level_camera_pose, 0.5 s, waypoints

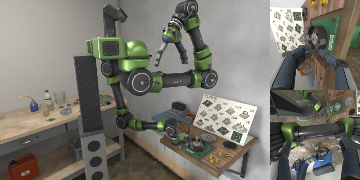R 165 89 776, 0 100 0, 94 0 35, 126, tips 0 -75 146, 12 74 147, -12 74 147. L 332 654 995, 72 49 49, -44 87 -23, 15, tips 0 17 145, 12 -15 147, -12 -15 146. Base. Camera 1576, -1 27 96, 100 4 0
R541522444500600500594500535126t500500500i500500500m500500500 L583664499572549549456587477015t500500500i500500500m500500500 B500500500

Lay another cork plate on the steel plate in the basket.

L576650510587541529453586519011t500498501i500501500m500501500
